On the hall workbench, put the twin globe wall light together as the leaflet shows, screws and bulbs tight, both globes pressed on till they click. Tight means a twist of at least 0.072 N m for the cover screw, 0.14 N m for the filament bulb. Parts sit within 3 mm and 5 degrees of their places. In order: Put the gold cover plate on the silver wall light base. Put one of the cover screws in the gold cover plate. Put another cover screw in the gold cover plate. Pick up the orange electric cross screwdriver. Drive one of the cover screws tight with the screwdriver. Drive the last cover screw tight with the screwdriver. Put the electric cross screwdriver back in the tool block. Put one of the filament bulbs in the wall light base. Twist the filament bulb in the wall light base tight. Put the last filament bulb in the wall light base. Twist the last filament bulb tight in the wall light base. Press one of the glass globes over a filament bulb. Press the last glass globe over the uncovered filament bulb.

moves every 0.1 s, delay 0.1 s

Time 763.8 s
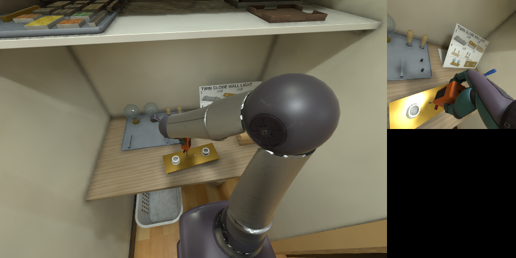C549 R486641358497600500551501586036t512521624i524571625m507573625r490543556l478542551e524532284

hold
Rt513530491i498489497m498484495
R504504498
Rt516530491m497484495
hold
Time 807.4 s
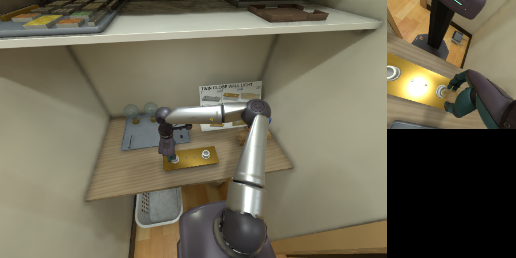C549 R469663354503591540495541409030t513524624i523568625m506569625r490543556l478542551e550588345

hold
hold
R501499498501497501500t503512497m500496499
R502499498501495501500t501505499i500499500m500498500
R502499498501490501500t500499500i500501500m500501500
R502499498501482501500t500497500i500503500m500503500
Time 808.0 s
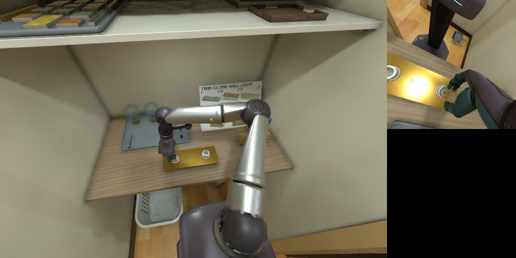C549 R469663354503592540496540409030t514524624i523569625m505569625r490543556l478542551e550588346

R503499499501465501500i500503500m500504500
R504499500501448501500t500499500
R505499501500435501500m500501500e498511504
R505500502500429500500e499511504
R504500503500427500500e501510503
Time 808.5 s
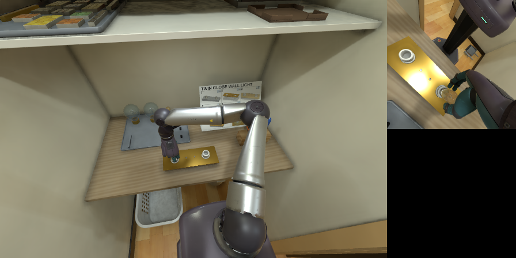C549 R469663354482591537538541417037t514520624i523572625m505573625r490543556l478542551e550590346

R504500503500426499500t500499500r500499501l500499501e502508502
R503499504500426500500e504507501
R502499504500426499500r500499502e507506500
R501499505500426500500t501500500i500501500m500501500r500498503l501499503e509505499
R500499504501426500500i500502500m501501500r500498506e511505498
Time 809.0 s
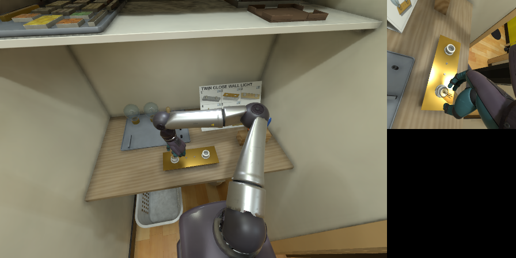C549 R469663355459591506590541486038t513519624i523572625m505573625r490542557l478541552e551593347

R499499504501426500500l501499506e513507498
R498499503501426500500t501500500r500500504
R497500503501426500500r500500503
R496499502500426500500l500500502e514511498
R496499501501425500500r500500502e514513498
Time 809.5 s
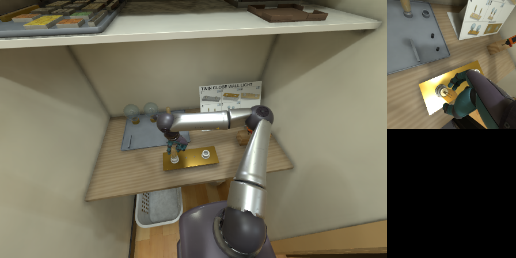C549 R469663355472591469561542568039t515519624i523574625m506574625r490540564l479539558e556596346

R496499500501425500500e512516499
R496500499501425500500e510518500
R496500498501426500500e509517500
R496500497501426500500e507519501
R497499496500426500500e504520502
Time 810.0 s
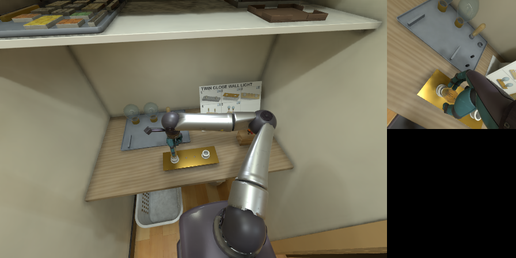C549 R469663355511591460476542588039t515519624i523574625m506574625r490540566l479539559e561601346

R497499495500426500500e499522504
R498499495500429501500e496527505
R499500496500447501500e497523504
hold
R501500499
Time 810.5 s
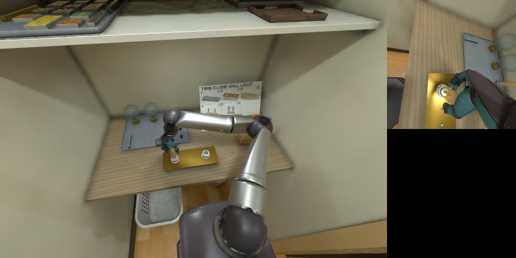C549 R468663355539591485415541532039t515519624i523574625m506574625r490540566l479539559e561610347

hold
hold
hold
R500499499500502500500t500505500i500497500m500496500
R501499499500504500500
R501499500500505500500i500497500m500496500
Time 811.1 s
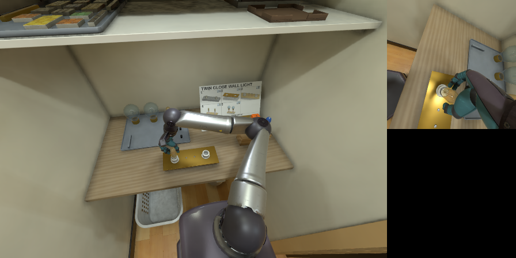C549 R468663355540591490412541522038t515520624i523573625m506573625r490540566l479539559e560611347

R501499500500508500500t500504500i500497500m500501500
R501499500500516500500t500499500i500497500m500501500
R502500501500528500500t500499500i500501500m500499500
R502500502500545500500t501505499i500499500m500497499r500500499e504487497
R504500503501561500500t501511498i499497500m500495499r500500497l500500497
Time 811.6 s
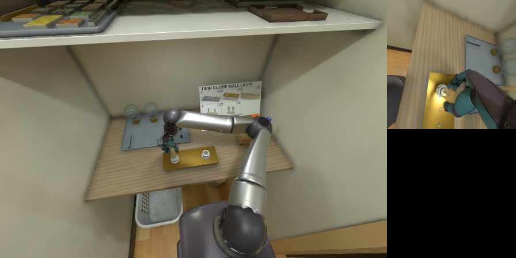C549 R468663355538591483416541536033t515523624i524570625m506572625r490540566l479539559e561610347

R505500503501571500500t501507499i500498500m500497499e501481497
R506499502501576500500t501507499i500497500m500496500r500500497l501500497e497481498
R506500502500578500500t501507499i500496499m499495499r500500497l501501498e493484500
R506500501500579500500t501508498m499494498r500500497l501501498e490484501
R506500499500580500500r500500497l500500498e487485502
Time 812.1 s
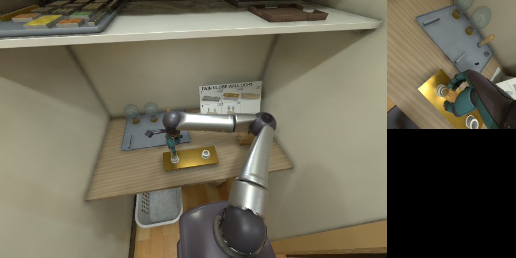C549 R469663355511591460475541588031t515525624i524571625m507572625r490540562l479540556e561603346

R507500498500580500500t501509498i499496499r500500497l500500498e485485502
R506499497500580499500m500495499l500500498e484490504
R506499496500579499500r500501498l500501498
R505499495500579499500t500510498l500501498
R504500494500579500500r499501498
